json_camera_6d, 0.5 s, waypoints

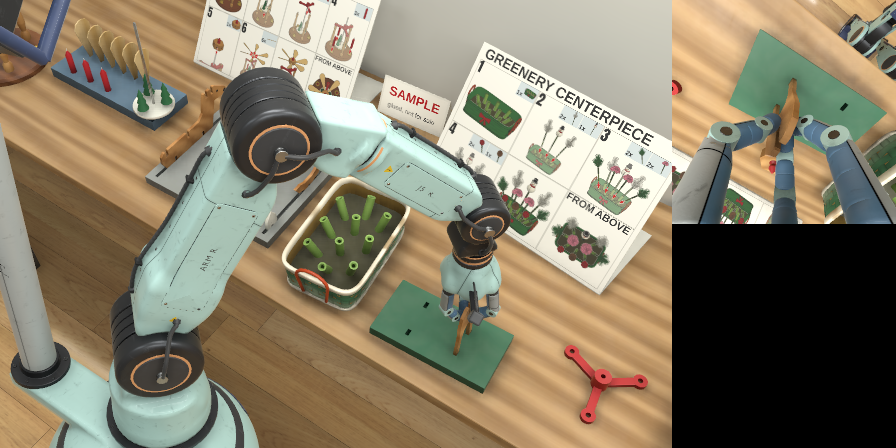R 212 145 1245, 6 66 75, -85 -36 39, 1, tips 0 -12 147, 5 5 146, -6 5 146. Base. Camera 1161, 0 -63 -78
{"arm": {"position": [0.212, 0.145, 1.245], "rotation": [-0.530, 0.657, -0.536, -0.846, -0.364, 0.390], "gripper": 0.001, "thumb": [0.000, -0.012, 0.147], "index": [0.005, 0.005, 0.146], "middle": [-0.006, 0.005, 0.146]}, "base": [0.000, 0.000, 0.000]}

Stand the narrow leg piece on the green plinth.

{"arm": {"position": [0.216, 0.151, 1.248], "rotation": [-0.529, 0.659, -0.534, -0.848, -0.384, 0.366], "gripper": 0.000, "thumb": [0.000, -0.004, 0.143], "index": [-0.004, -0.001, 0.140], "middle": [0.003, -0.001, 0.140]}, "base": [0.000, 0.000, 0.000]}
